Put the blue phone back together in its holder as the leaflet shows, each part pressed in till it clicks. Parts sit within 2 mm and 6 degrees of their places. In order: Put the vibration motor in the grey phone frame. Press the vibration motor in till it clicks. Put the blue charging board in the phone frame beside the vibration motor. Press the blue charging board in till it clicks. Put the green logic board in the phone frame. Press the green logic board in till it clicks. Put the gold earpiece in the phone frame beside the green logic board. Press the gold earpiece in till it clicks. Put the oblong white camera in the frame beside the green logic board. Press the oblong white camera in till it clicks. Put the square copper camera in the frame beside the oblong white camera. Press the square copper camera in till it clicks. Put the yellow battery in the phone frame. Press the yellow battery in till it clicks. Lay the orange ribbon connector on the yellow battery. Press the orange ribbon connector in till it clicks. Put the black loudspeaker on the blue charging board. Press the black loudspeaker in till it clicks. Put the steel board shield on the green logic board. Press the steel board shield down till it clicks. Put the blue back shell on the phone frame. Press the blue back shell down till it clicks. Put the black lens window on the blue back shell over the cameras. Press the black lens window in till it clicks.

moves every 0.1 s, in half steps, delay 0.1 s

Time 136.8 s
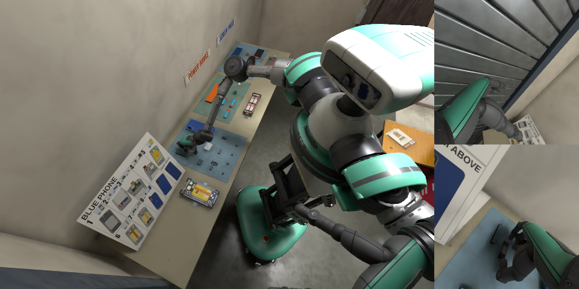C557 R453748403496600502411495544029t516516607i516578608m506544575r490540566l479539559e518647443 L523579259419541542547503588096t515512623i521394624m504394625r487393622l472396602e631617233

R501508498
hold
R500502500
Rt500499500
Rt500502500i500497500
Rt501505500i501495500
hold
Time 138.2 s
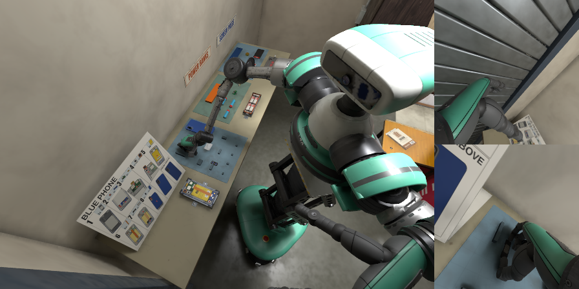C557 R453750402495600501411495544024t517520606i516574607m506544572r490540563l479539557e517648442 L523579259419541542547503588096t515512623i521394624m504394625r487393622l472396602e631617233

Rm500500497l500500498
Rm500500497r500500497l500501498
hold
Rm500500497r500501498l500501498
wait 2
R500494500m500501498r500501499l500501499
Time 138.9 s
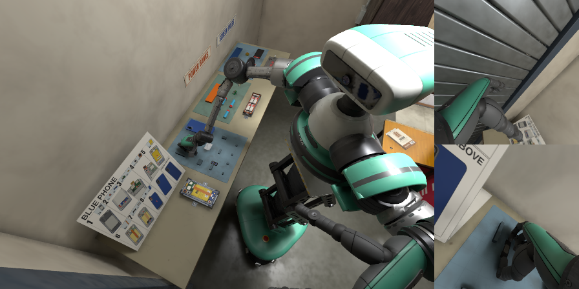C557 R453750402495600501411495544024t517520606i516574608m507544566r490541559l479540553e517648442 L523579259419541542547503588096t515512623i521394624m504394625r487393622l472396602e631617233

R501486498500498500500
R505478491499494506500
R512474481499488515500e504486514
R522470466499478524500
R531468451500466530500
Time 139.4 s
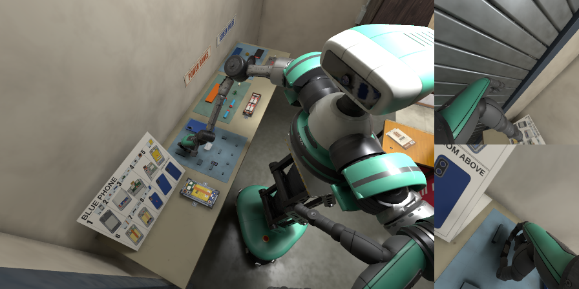C557 R454746401490600501409491540025t517520607i516574608m506545564r490541558l478541552e518646445 L523579259419541542547503588096t515512623i521394624m504394625r487393622l472396602e631617233

R539472439501458532500
R543478430501452532500
R544482424503448529500
R545486422506444523500
R545490418510444516500
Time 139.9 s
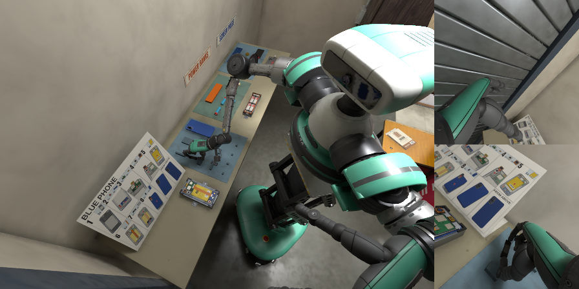C557 R462738384464593494407465503025t517520607i516573608m506545564r490541558l478541552e521647448 L523579259419541542547503588096t515512623i521394624m504394625r487393622l472396602e631617233

R545492418512442511500e504512497
R544494417513442505500e502508496
R544496417514442498500e489494487
R541498418516444490500
R537502420519446485500e472480467
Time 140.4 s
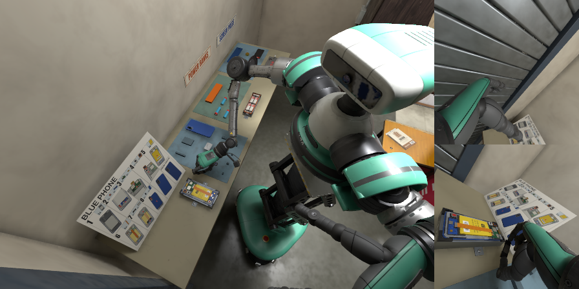C557 R474736361463592484422460452025t517520607i516573608m506545564r490541558l478541552e520649446 L523579259419541542547503588096t515512623i521394624m504394625r487393622l472396602e632617233

R535504421519446481500e463470451
R536506424521448477500e450452427
R530510434519456476500e449442408
R523510444518464478500e456438398
R515510463515476481500e470450410
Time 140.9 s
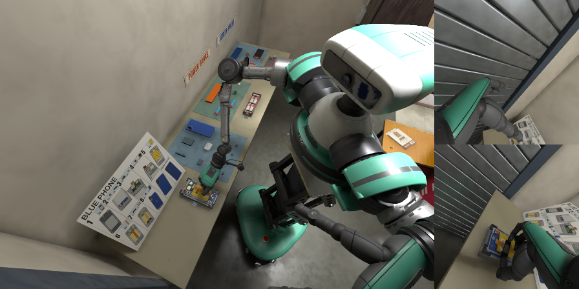C557 R485739341486599490449484416025t517520607i516573608m506545564r490541558l478541552e509639430 L523579259419541542547503588096t515512623i521394624m504394625r487393622l472396602e632617233

R509508478510486485500e484466440
R503502490
R501500498501498498500
hold
hold
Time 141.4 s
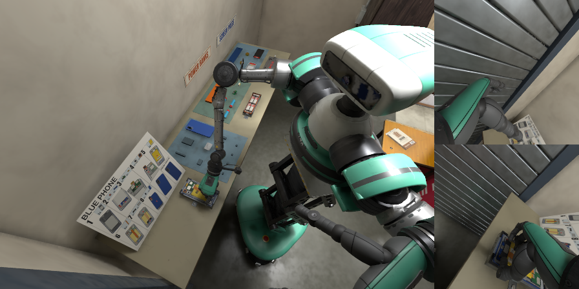C557 R487740335498600496459496409025t517520607i516573608m506545564r490541558l478541552e505632416 L523579259419541542547503588096t515512623i521394624m504394625r487393622l472396602e631618233

hold
hold
R502506501500498500500t499503499i501495498r499501499
R501510503
R501512503500498500500
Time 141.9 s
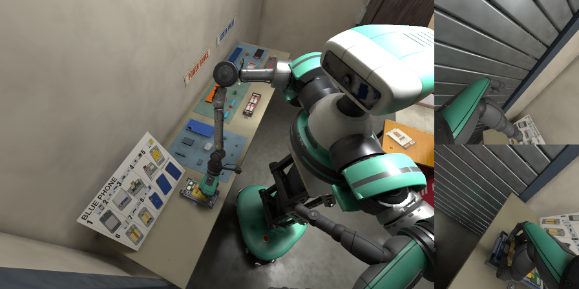C557 R488741335498600496460496409025t517520607i516573608m506545564r490542558l478541552e505632416 L523579259419541542547503588096t515512623i521394624m504394625r487393622l472396602e631617233

R499510502
R500506500
hold
hold
hold
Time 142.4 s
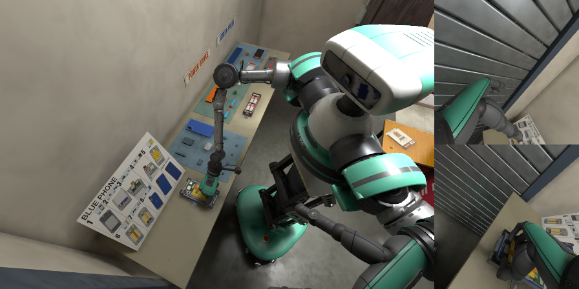C557 R488743336498600496461496408025t516520607i517573608m506545564r490542557l478541552e505634416 L523579259419541542547503588096t515512623i521394624m504394625r487393622l472396602e631617233

hold
hold
R498500499501502498500
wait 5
Rt499502499i500498499
Rt499500500i500499500
Rt499499500i500501500
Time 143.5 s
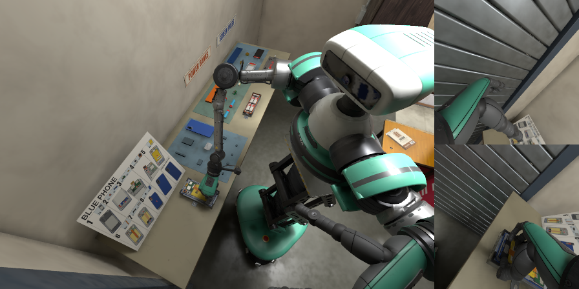C557 R487743336499600497460496409025t516519607i517573607m506545564r490542557l478541552e505633416 L523579259419541542547503588096t515512623i521394624m504394625r487393622l472396602e631617233

Rt499498500i500502500
Rt500497501i500503500
Rt500494504i499506503m500499502r500500502l500500502
Rt500492509i499509509m500499505l500499504
Ri499508509m500499507r500498506
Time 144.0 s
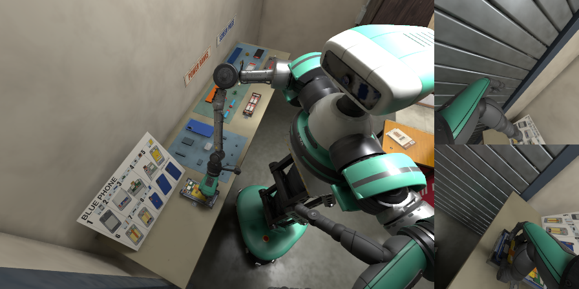C557 R487743336498600497460496409029t515516608i516577608m507545565r490542557l478541552e505633416 L523579259419541542547503588096t515512623i521394624m504394625r487393622l472396602e631617233

Rt498493506i499508508m500500506r500499504l501498504
Rt499492503i499509505m500500505r500500504
Rt499491502i498510504r500500502l501499503
Rt500490501r500500502
R502514505503500499500t500490501i499510502r500500502
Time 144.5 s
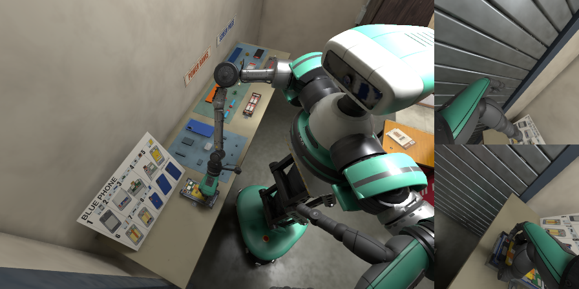C557 R487741335498600496460495408033t514514615i516580617m506543573r490541564l479539558e505633416 L523579259419540542547503588096t515512623i521394624m504394625r487393622l472396602e631617233

Rt499489500i499510501r500500502
R500506504t500489501i500501499
R502496505i500501498r500499501
R501488507t501488500i501499498
R501480507t501498499i501497499
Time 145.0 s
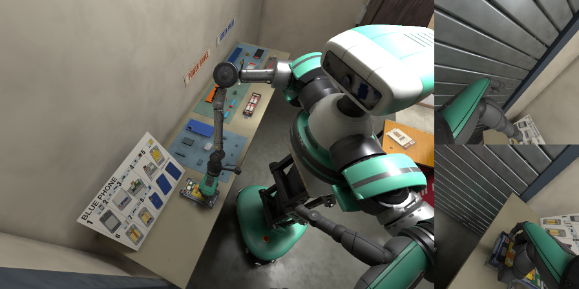C557 R487741335498600497460497408043t514507616i514588618m506544574r490541566l479539559e505631415 L523579259419541542547503588096t515512623i521394624m504394625r487393622l472396602e631617233

R505480512503500499500t501505500
R509488518506500497500
R511496522512500495500t500504500
R511498522514502494500
R509500521514502496500e500472479
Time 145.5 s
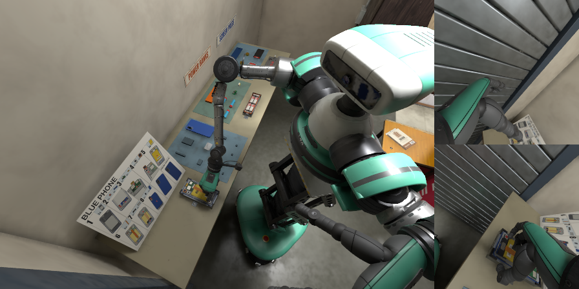C557 R489738339500600501460501408041t515508616i515585616m506544574r490540566l479539559e505625415 L523579259419541542547503588096t515512623i521394624m504394625r487393622l472396602e631617233

R508502520508500497500e501488498
R506504514504500497500e501498507
Re500504504
R502498501
R500498500
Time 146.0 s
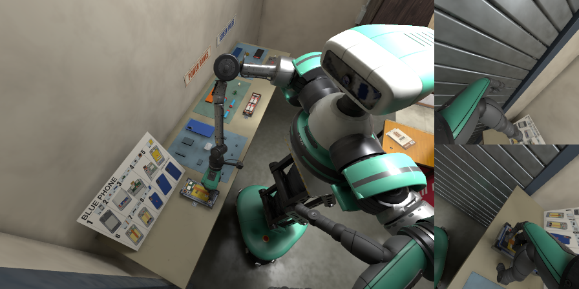C557 R491738344503600508459508409040t515509615i515585616m506544574r490540566l479539559e505622413 L523579259419541542547503588096t515512623i521394624m504394625r487393622l472396602e631617233

hold
hold
hold
R500504500
R501510503
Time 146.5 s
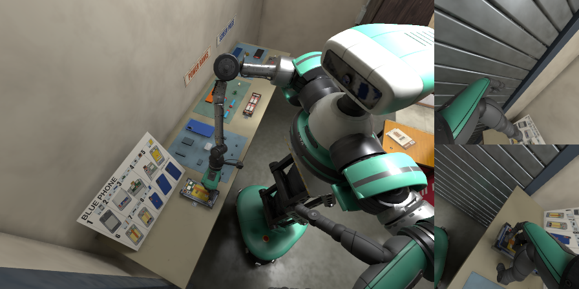C557 R491738344503600508459508409040t515509615i515585616m506544574r490540566l479539559e505621414 L523579259419541542547503588096t515512623i521394624m504394625r487393622l472396602e632617233

R501514503
R501516503
R503524504
R503530506
R506536510
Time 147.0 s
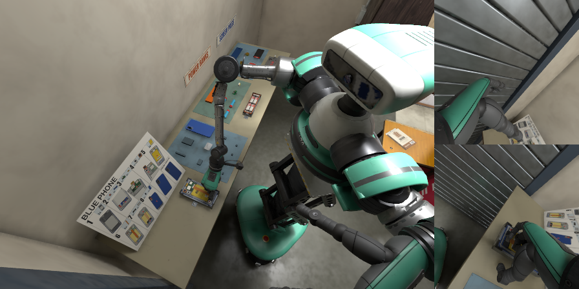C557 R491740343502600506459506409039t515509615i515583614m506544574r490540566l479539559e505625415 L523579259419540542547503588096t515512623i521394624m504394625r487393622l472396602e632617233

R507538513i499502504
R507538513i499503505
hold
Ri500505507
Ri500506507
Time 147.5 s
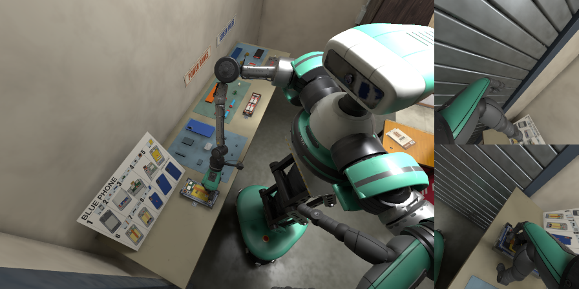C557 R491741343501600504459504409039t515509615i515581612m506544574r490540566l479539559e505628418 L524579259419540542547503588096t515512623i521394624m504394625r487393622l472396602e632617233

Ri500507508
Ri500508507
hold
hold
R507540513
